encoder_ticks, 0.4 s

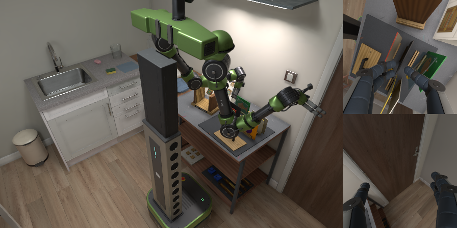R joints 56 10 133 57 -94 77, 472 -559 560, 71 -50 -50, -57 -82 0, 126, tips 0 -75 146, 12 74 147, -12 74 147. L joints -23 26 71 -25 -74 -139, 615 43 231, -15 4 -99, 94 31 -13, 18, tips 0 18 145, 12 -17 146, -12 -17 147. Torso joints 842. Base. Camera -692 -933 1331, 45 64 -63, 80 -60 -4
2687,2167,3557,2700,976,2927,126,0,-75,146,12,74,147,-12,74,147,1790,2339,2852,1767,1205,463,18,0,18,145,12,-17,146,-12,-17,147,842,0,0,2048

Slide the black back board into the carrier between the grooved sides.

2687,2167,3557,2700,976,2927,126,0,-75,146,12,74,147,-12,74,147,1741,2353,2804,1699,1249,319,18,0,18,146,12,-17,147,-12,-17,147,842,0,0,2048
